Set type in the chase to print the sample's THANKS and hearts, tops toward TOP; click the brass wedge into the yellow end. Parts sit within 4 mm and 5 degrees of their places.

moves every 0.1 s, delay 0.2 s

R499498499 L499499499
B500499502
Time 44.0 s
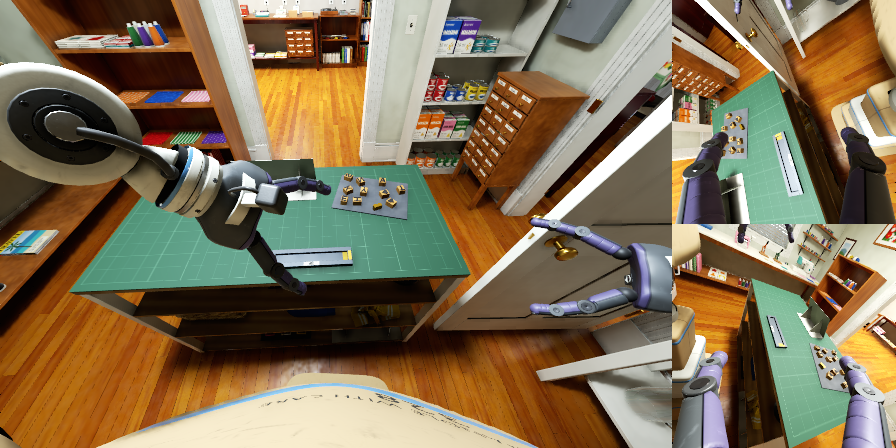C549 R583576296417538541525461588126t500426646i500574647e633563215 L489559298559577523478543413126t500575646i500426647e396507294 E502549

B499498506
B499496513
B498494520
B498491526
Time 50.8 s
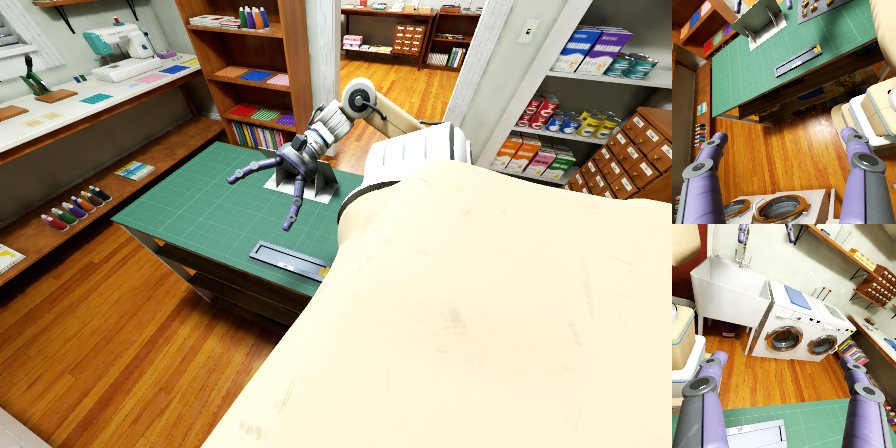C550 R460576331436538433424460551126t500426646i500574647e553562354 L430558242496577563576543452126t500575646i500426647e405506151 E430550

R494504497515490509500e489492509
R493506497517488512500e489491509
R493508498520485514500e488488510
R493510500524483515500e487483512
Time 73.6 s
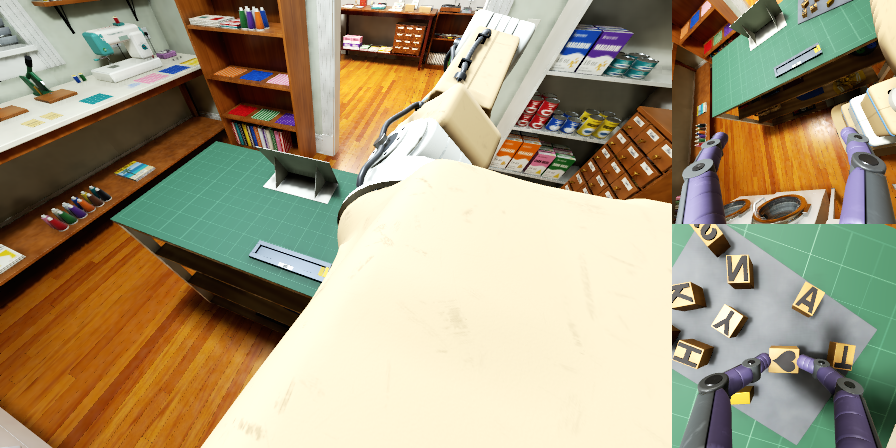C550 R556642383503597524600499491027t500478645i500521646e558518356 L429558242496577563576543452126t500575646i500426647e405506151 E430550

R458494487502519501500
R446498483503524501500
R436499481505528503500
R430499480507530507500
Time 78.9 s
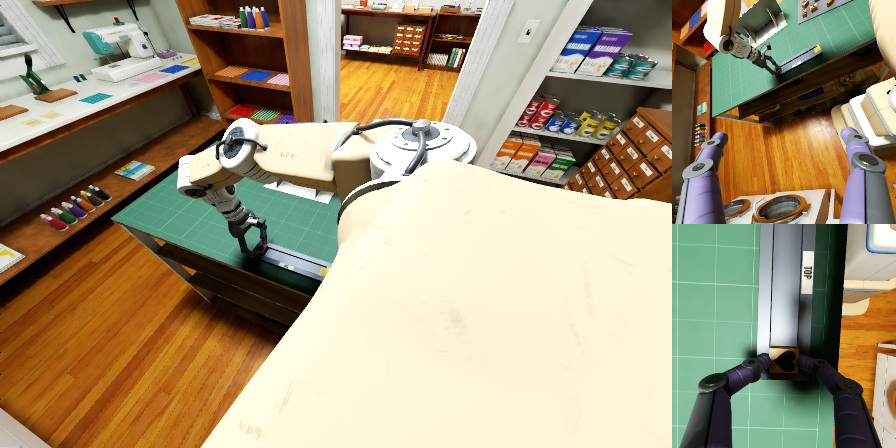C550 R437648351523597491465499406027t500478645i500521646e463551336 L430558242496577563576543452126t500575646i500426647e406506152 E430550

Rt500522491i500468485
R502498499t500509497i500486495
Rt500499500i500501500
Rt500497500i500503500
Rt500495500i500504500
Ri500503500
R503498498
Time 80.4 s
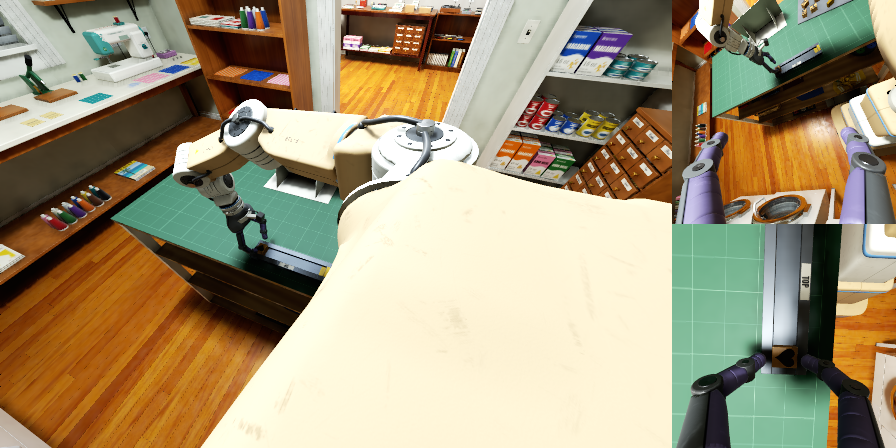C550 R437641352522597491465499406040t500471645i500528646e466546341 L430558242496577563576543452126t500575646i500426647e406506152 E430550

R536493506503498498500e525485523
R547497508506498497500
R557499510510497497500
R565499511513496499500
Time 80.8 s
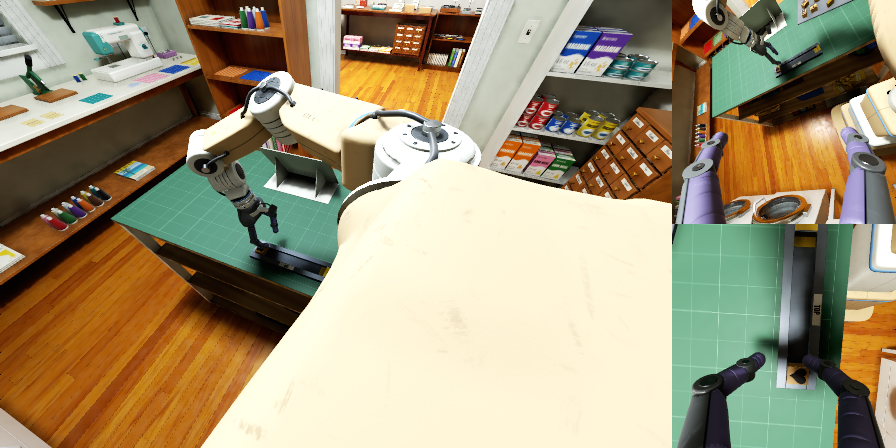C550 R447637354523597495466503406042t500470646i500529647e476539352 L430558242496577563576543452126t500575646i500426647e406506152 E430550

R570498512515495501500
R573498513515495503500
R574499513512496504500
R574499513507496503500
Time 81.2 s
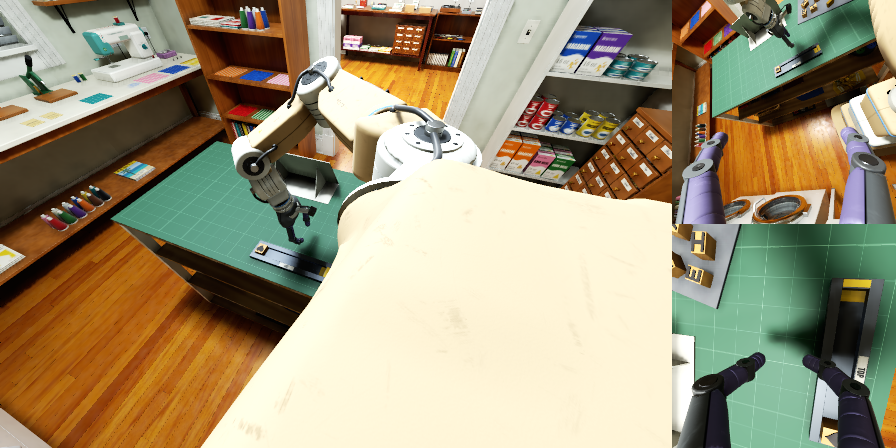C550 R476637360524596516472523407042t500470646i500529647e495537363 L430558242496577563576543452126t500575646i500426647e406506152 E430550

R573498514503497500500
R573499514497498496500
R573499515492499493500
R572499516488500493500
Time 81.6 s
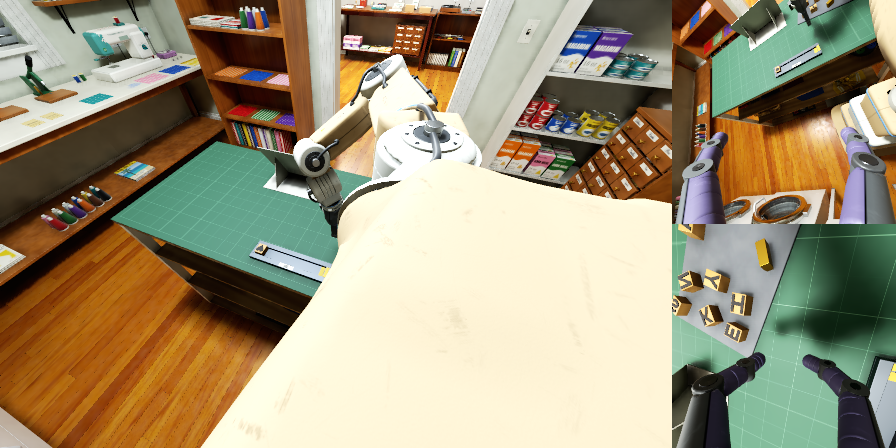C550 R507637367520595525476530408042t500470646i500529647e525537368 L430558242496577563576543452126t500575646i500426647e405506151 E430550

R572498517486500494500e555491478 Le500501501
R572498517485500497500
R572497517486499501500
R568498515490499503500
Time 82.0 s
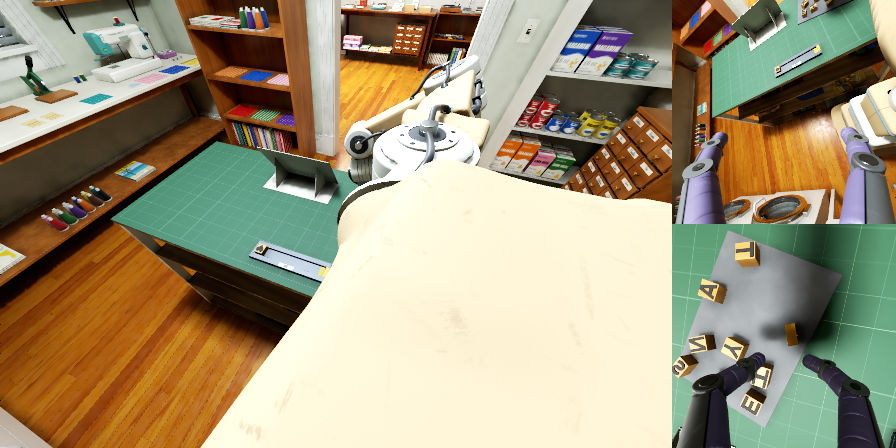C550 R536637373528596508478515403042t500470646i500529647e553535360 L429558242496577563576543452126t500575646i500426647e405506151 E430550

R561499513494498503500
R551502510497498502500e514499489
R541505508500498501500
R529508505
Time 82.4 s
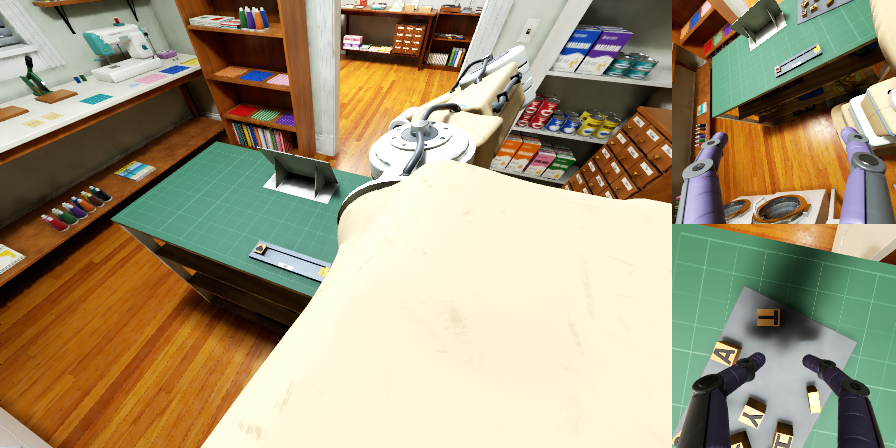C550 R564637380525597494479500402042t500470646i500529647e566531352 L429558242496577563576543452126t500575646i500426647e405507151 E430550

R521508503501499500500
R511507501
R505504500
hold
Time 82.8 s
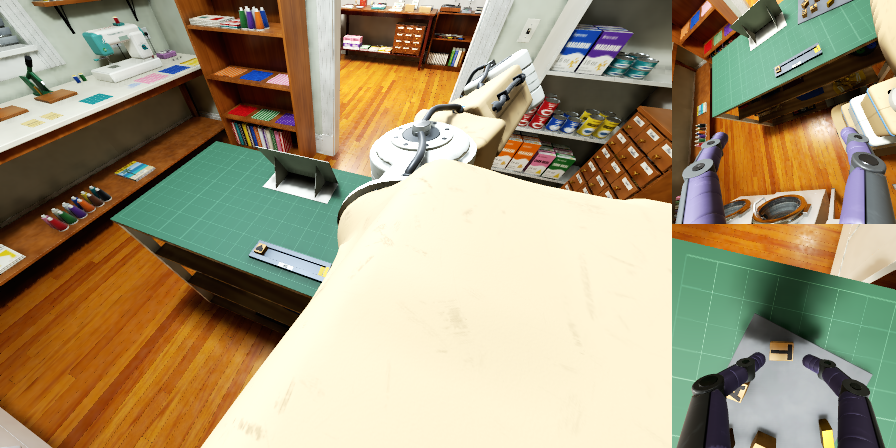C550 R575640382524597495481499402042t500470646i500529647e568531350 L429558242496577563576543452126t500575646i500426647e405506151 E430550

hold
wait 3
R499499498
hold
hold
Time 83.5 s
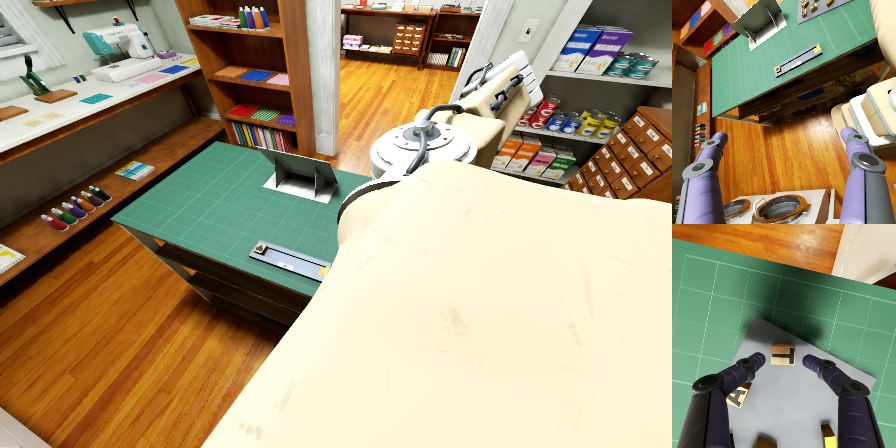C550 R575641382524597495481500402042t500470646i500529647e568532350 L429558242496577563576543452126t500575646i500426647e405506151 E430550

hold
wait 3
R501502499
R502505499500499500500
R501509499
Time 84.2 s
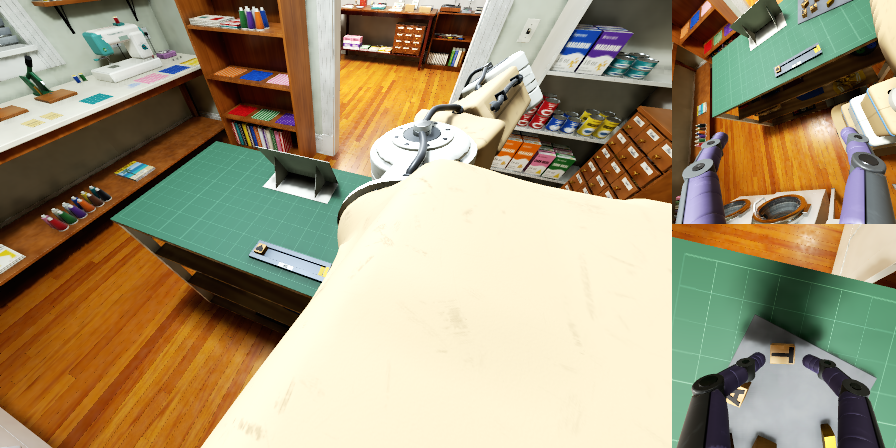C550 R575642382524597495481500402042t500470646i500529647e568532350 L429558242496577563576543452126t500575646i500426647e405506151 E430550

R501511499
R501511499
R501507499
R500503499
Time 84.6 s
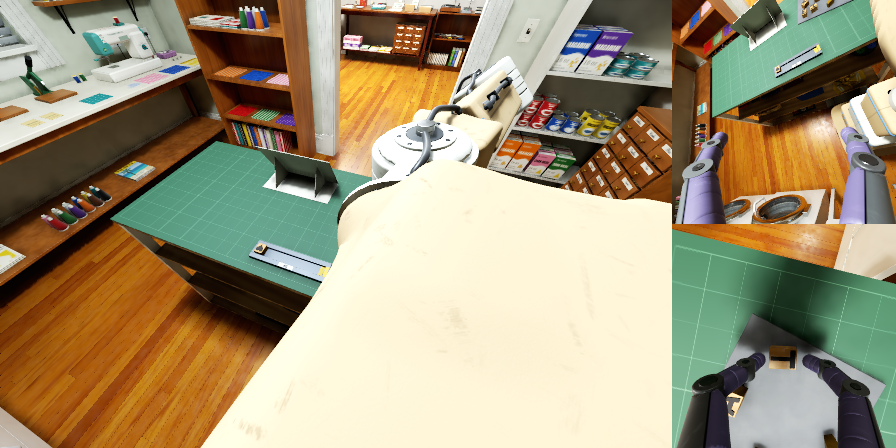C550 R575646382524597495482500402042t500470646i500529647e566534352 L429558242496577563576543452126t500575646i500426647e405506151 E430550

hold
hold
hold
Rt500511500i500489500
Rt500506499i500490498
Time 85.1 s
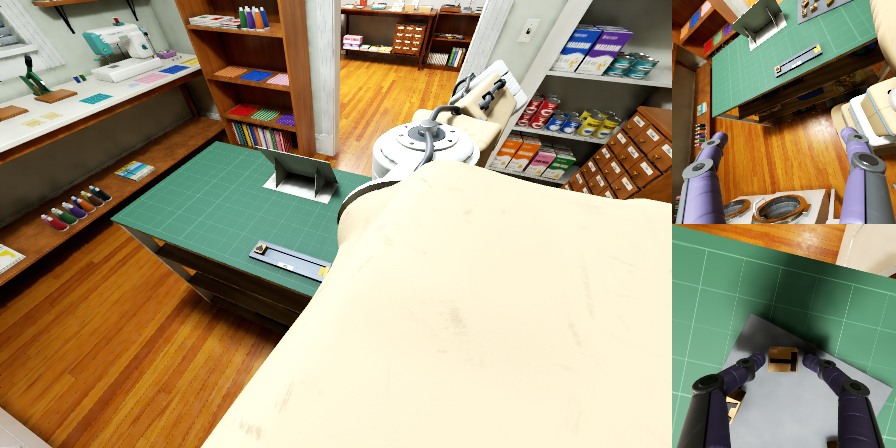C550 R575648382524597495482500402042t500470646i500529647e565536353 L429558242496577563576543452126t500575646i500426647e405506151 E430550

Rt500503500i500496500
Rt500504499i500494498
Rt500516495i500480493
Rt500526490i500466485
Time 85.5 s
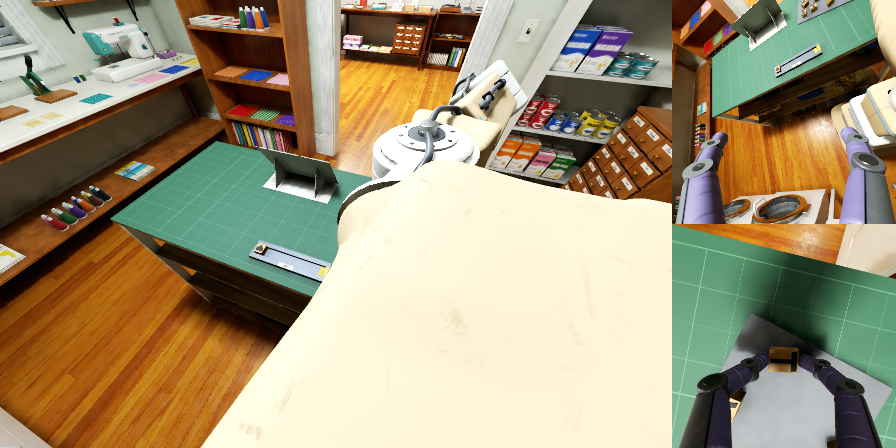C550 R575648382524597495482500402032t500475646i500524647e565536353 L429558242496577563576543452126t500575646i500426647e405506151 E430550

Rt500527488i500462481
hold
Rt500526488
Ri500462481
hold
R501496499
R501492498
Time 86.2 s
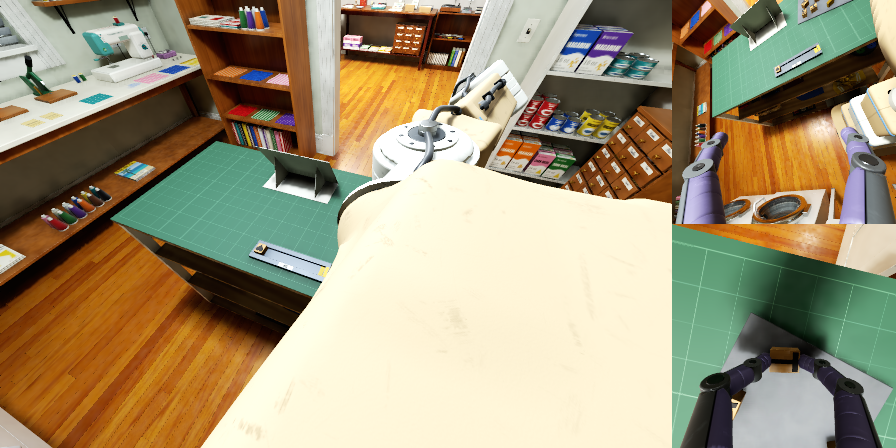C550 R575648382524597495482500402027t500479645i500522646e565536353 L429558242496577563576543452126t500575646i500426647e405506151 E430550

R500487498
R499480498
R496477497
R490477496
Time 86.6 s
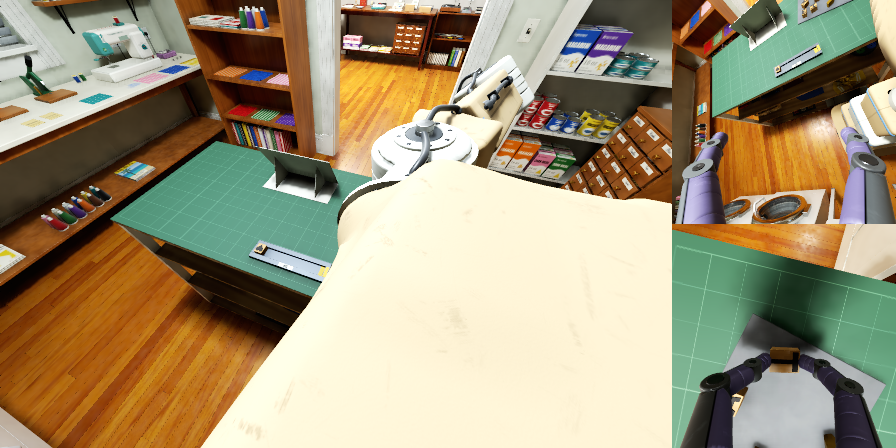C550 R575645382524597495482500402027t500479645i500522646e566534352 L429558242496577563576543452126t500575646i500426647e405506151 E430550

R482482494500501500500
R473489492501501499500e499500501
R462496489502501498500e493505506
R452499486504502497500e487507511
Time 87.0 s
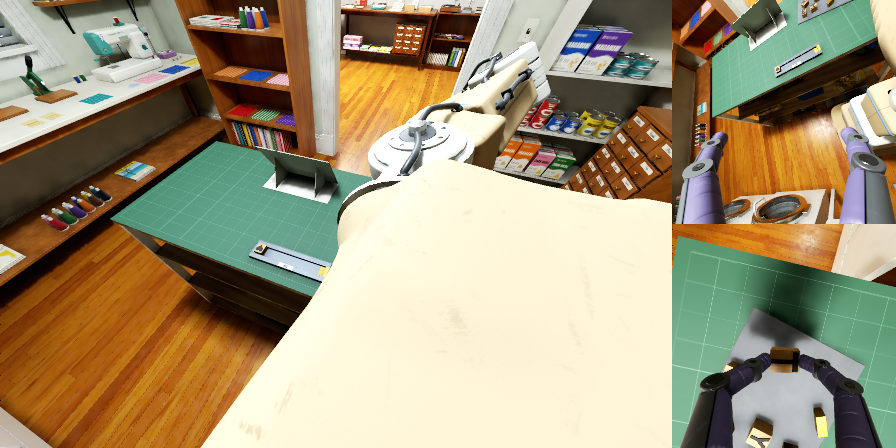C550 R570637381524597496481500402027t500479645i500522646e568529350 L429558242496577563576543452126t500575646i500426647e405506151 E430550

R444499483507502497500
R437498481511501498500
R433499479514501501500
R431499479515501504500
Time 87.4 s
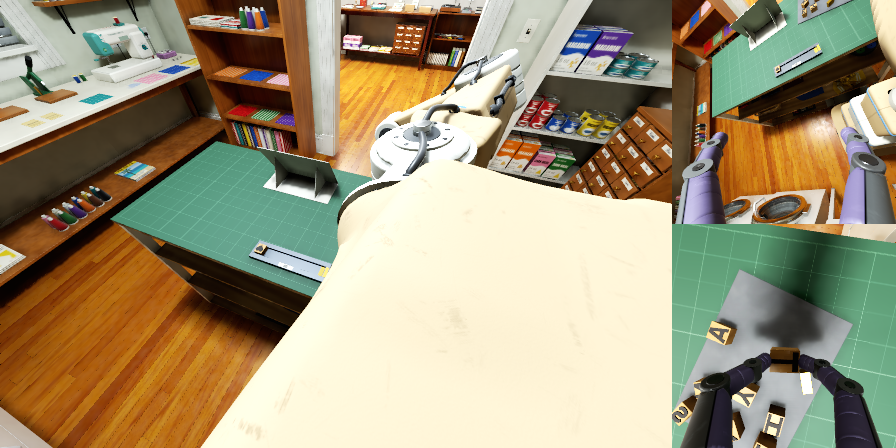C550 R549637375528596503479509403027t500479645i500522646e564532353 L429558242496577563576543452126t500575646i500426647e405507151 E430550

R431499479514501507500
R432499480511501508500
R430499479507502508500
R431499480503503505500e425510510
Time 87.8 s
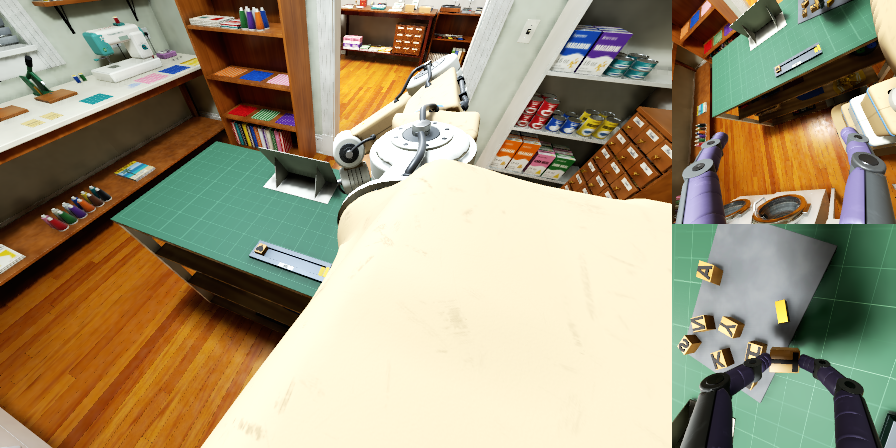C550 R524637369524595521478526406027t500479645i500523646e546536363 L429558242496577563576543452126t500575646i500426647e405506151 E430550

R432499480499503502500e420502501
R432498482496504498500e419494493
R431497483493505495500e422491485
R430497483490505494500
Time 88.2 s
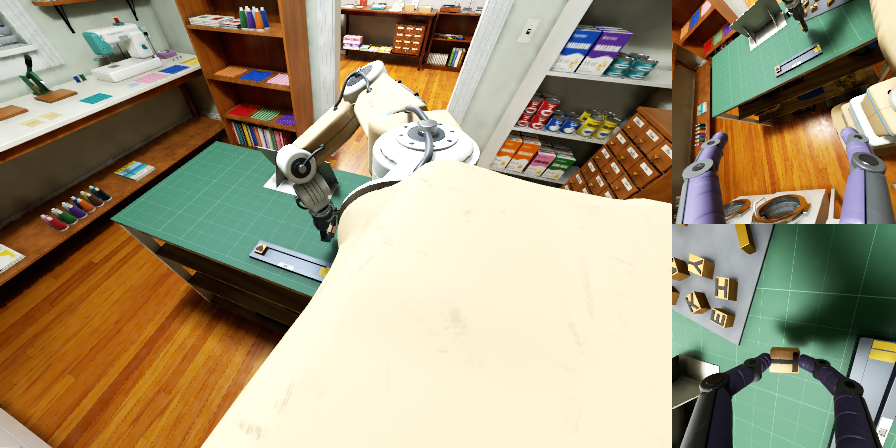C550 R491637360518595525473530408027t500479645i500523646e516540368 L430558242496577563576543452126t500575646i500426647e405506151 E430550

R434498482488504496500e440498475
R440499483489504498500e449498472
R448500486492503500500e456501472
R457503488495502501500
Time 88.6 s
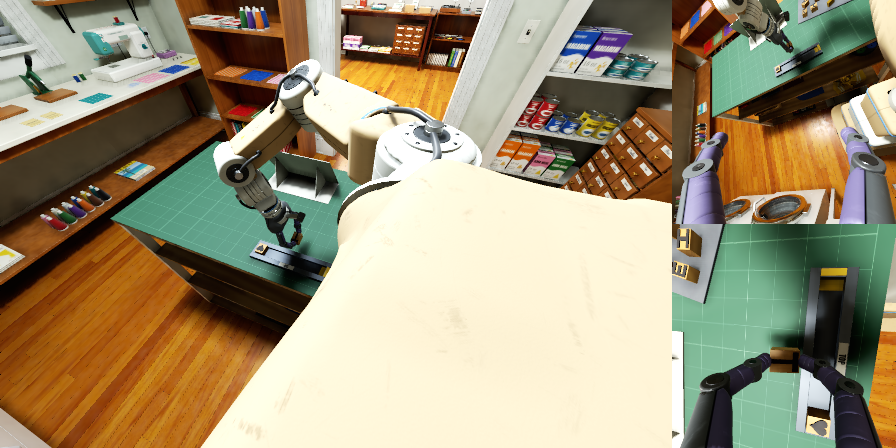C550 R463637353527596510468518407027t500479645i500523646e487537360 L430558242496577563576543452126t500575646i500426647e406506152 E430550

R468506490497502501500
R478508493
R487508496
R495505498
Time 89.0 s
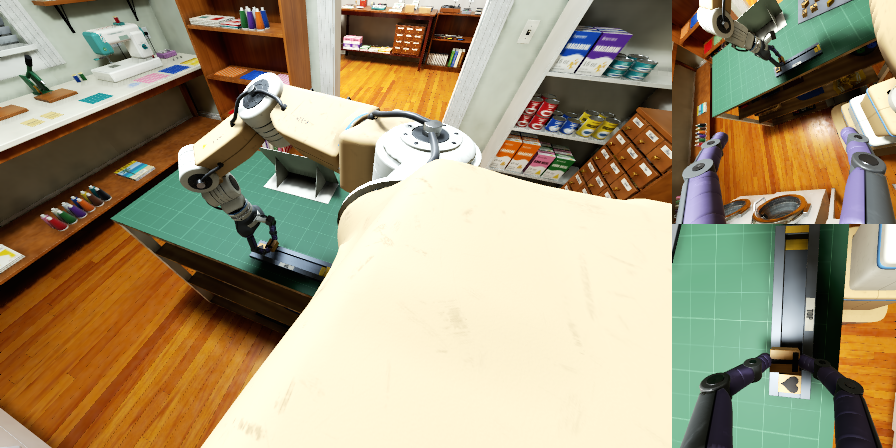C550 R448638349527596502465512407027t500479645i500523646e472539349 L430558242496577563576543452126t500575646i500426647e406506152 E430550

R499503499
hold
hold
hold
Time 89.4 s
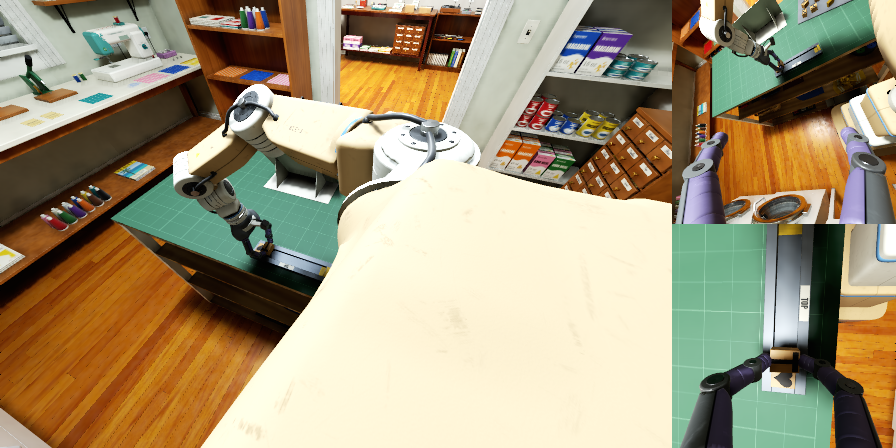C550 R444641348527596502465512407027t500479645i500523646e468542345 L430558242496577563576543452126t500575646i500426647e406506152 E430550

hold
hold
R502498499
hold
R502498500
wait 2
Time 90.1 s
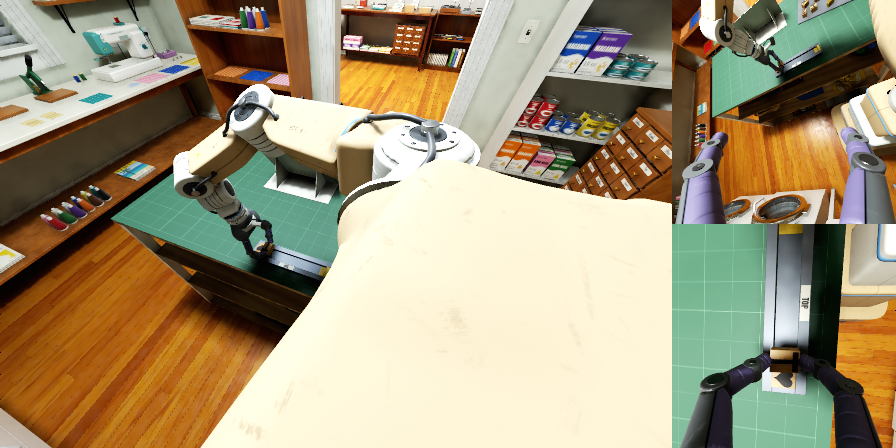C550 R444642348527596502465512407027t500479645i500523646e468542345 L430558242496577563576543452126t500575646i500426647e406506152 E430550

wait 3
R502499499
R502502499
R502504500
R502504500
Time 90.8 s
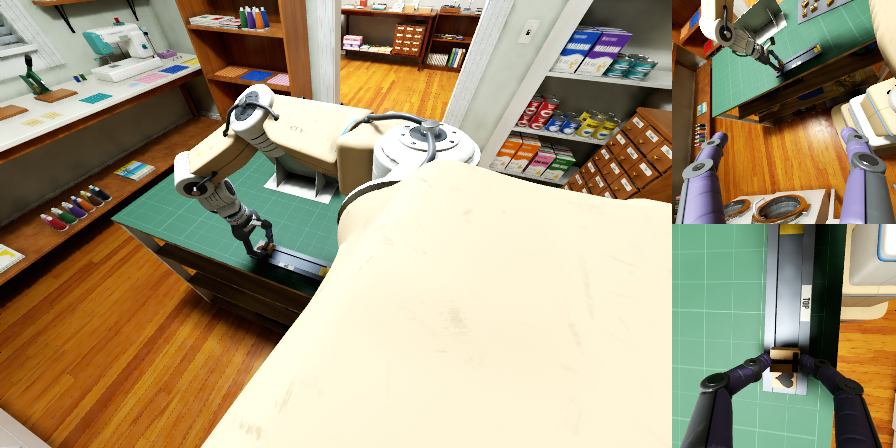C550 R444642348527596502465512407027t500479645i500523646e469542345 L430558242496577563576543452126t500575646i500426647e406506152 E430550

R502504500
R501504499
R501504499
R500503498
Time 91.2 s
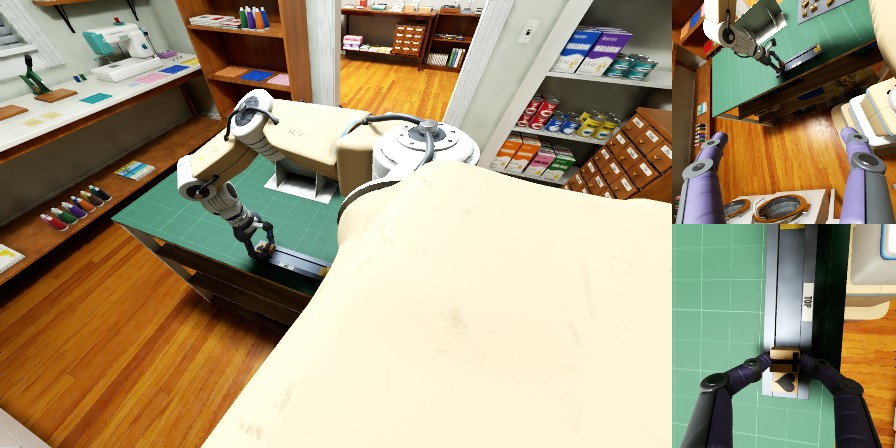C550 R444644349527596502465512407027t500479645i500523646e468544345 L430558242496577563576543452126t500575646i500426647e406506152 E430550

R500501497
R500499497499500500500
R501499499496500501500
R501501500493500503500
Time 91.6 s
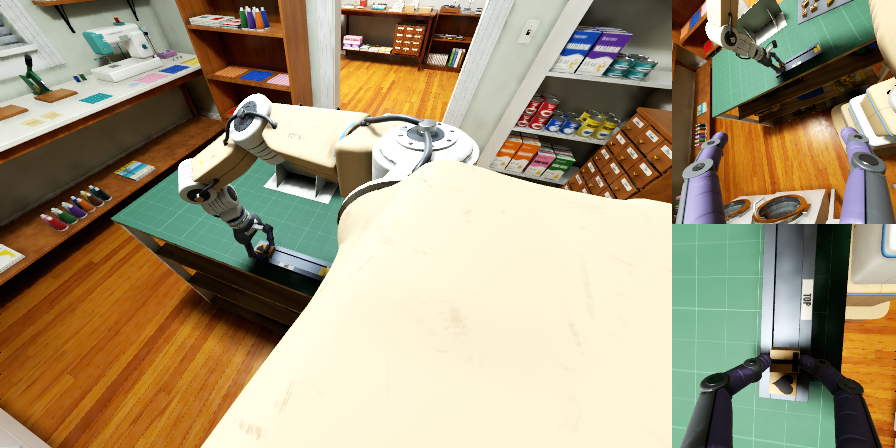C550 R444646348527596502465512407027t500479645i500523646e468545344 L430558242496577563576543452126t500575646i500426647e406506152 E430550

R501502501492500504500
R501503502493500503500
R501503501
R501502500
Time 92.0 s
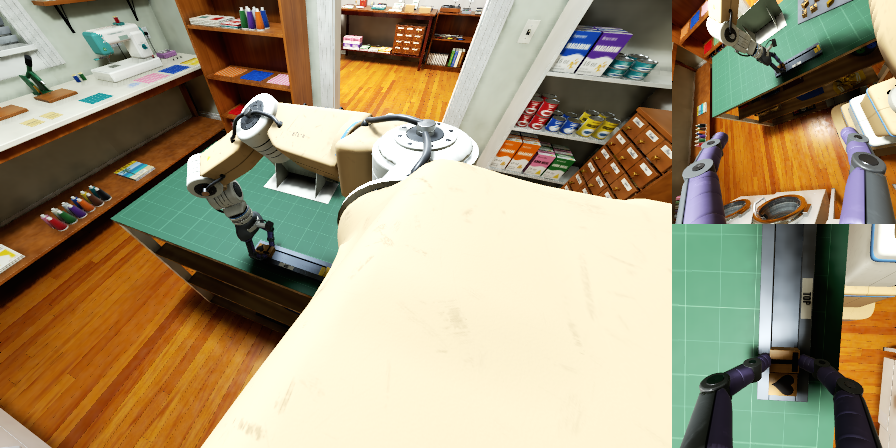C550 R443647349523597493465502406027t500479645i500522646e470546346 L430558242496577563576543452126t500575646i500426647e406506152 E430550

hold
hold
hold
R501499499t500515495i500478492
Rt500501500i500497500
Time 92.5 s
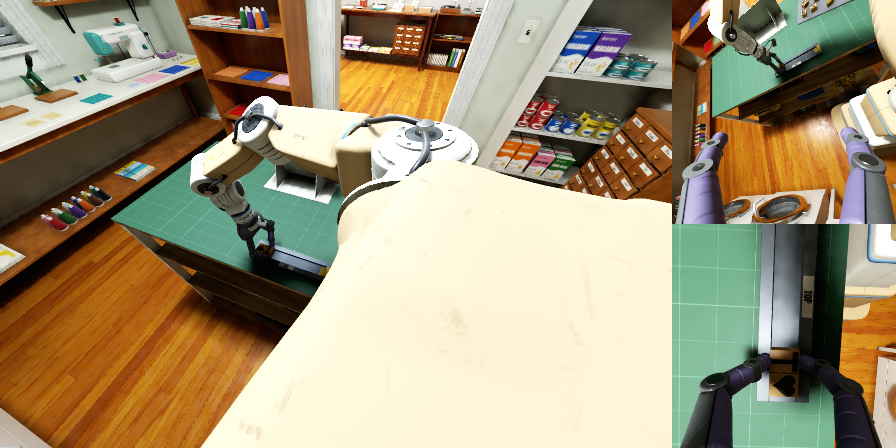C550 R443648349523597491465500406027t500479645i500522646e470547346 L430558242496577563576543452126t500575646i500426647e406506152 E430550

Rt500498500i500502500
R502499499t500496500i500504500
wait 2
Rt500498500i500502500
R502498499t500498500i500503500
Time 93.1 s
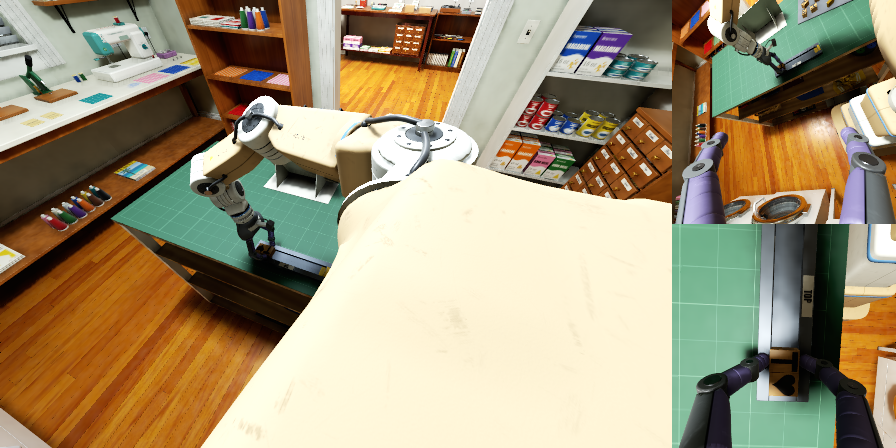C550 R443648349523597491465500406033t500475645i500525646e470547346 L430558242496577563576543452126t500575646i500426647e406506152 E430550

R502495499t500498500
R502491499
R502484500
R504478500501502500500t500499500
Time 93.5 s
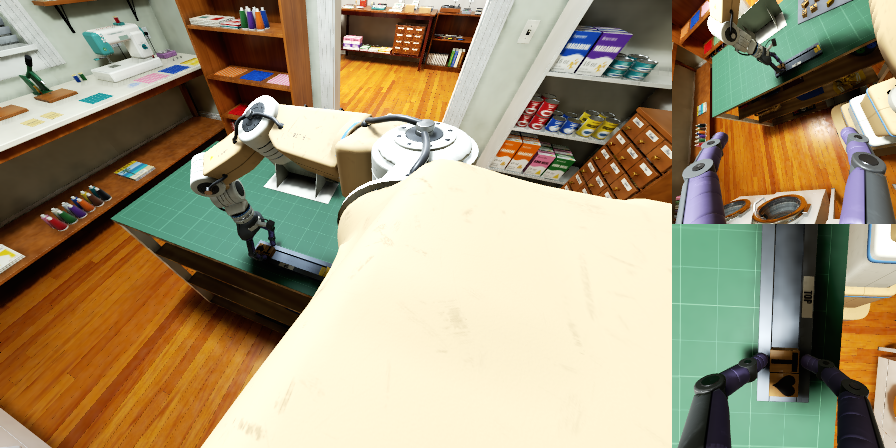C550 R443647349523597491465500406038t500473645i500528646e470546346 L430558242496577563576543452126t500575646i500426647e406506152 E430550

R511475502503505498500
R518478506506509497500
R528485510512514497500i500500501
R537493513519518498500e517489515
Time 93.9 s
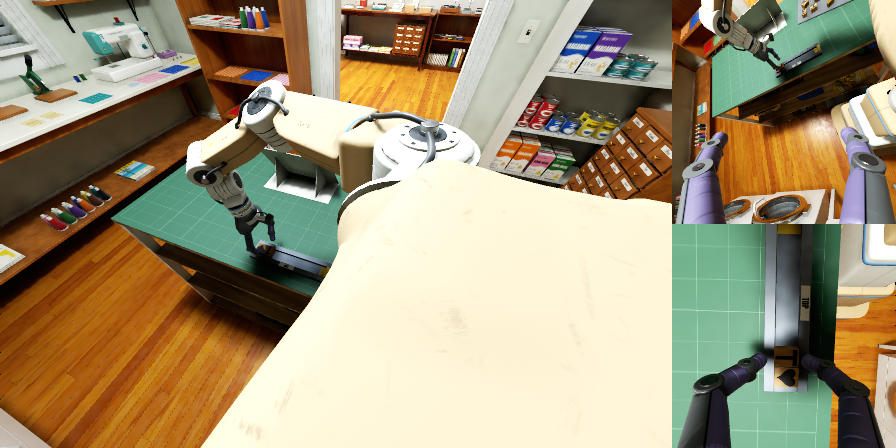C550 R445640350523597493462502408039t500472645i500528646e473541350 L430558242496577563576543452126t500575646i500426647e406506152 E430550

R547497517526522503500e527489519
R553499518529525511500e537495522
R557499520525527518500
R556498520518528522500
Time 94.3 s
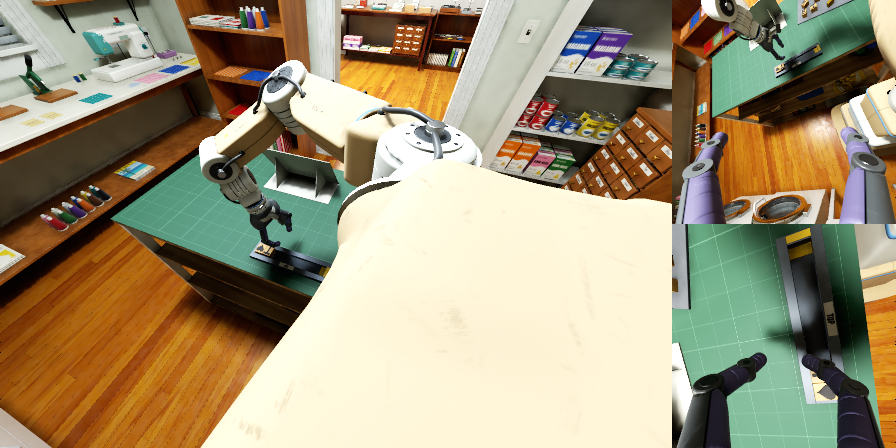C550 R457637355525596507445521419040t500472645i500529647e483536357 L430558242496577563576543452126t500575646i500426647e406506152 E430550

R556499521510528518500
R556499522505529512500
R555498523502531506500
R554498522501531503500
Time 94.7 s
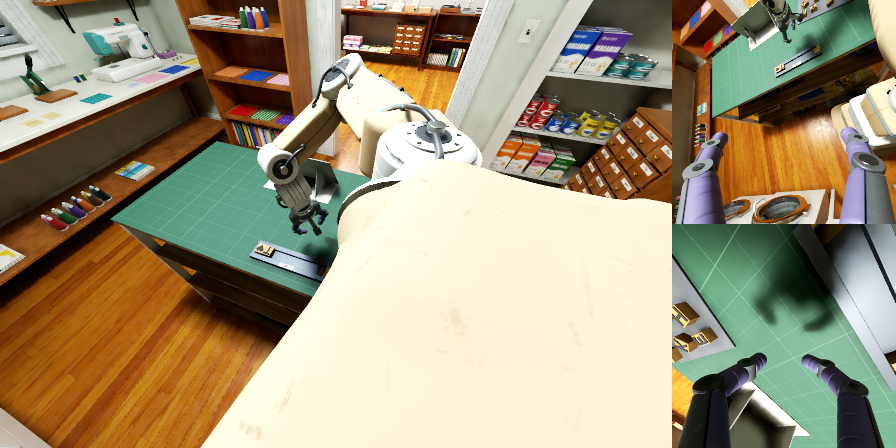C550 R482637366508595532411521460040t500472645i500528647e509537367 L430558242496577563576543452126t500575646i500426647e405506152 E430550

R553499522501531502500
R552500522502529503500
R548502520504526506500
R543505516506522507500
